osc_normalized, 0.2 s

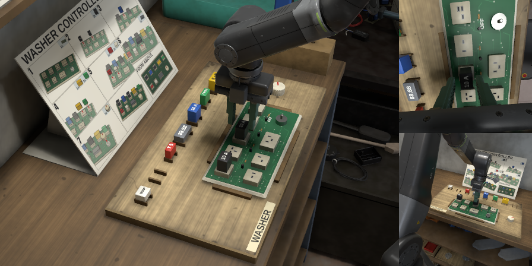R 551 116 93, 0 0 -100, -90 -43 0, 35. Base. Camera -119 851 918, 56 -51 -66, -67 -74 0

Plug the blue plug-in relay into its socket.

[0.184, 0.033, 0.135, 0.000, 0.000, 0.000, 0.37, 0.000, 0.000, 0.000]
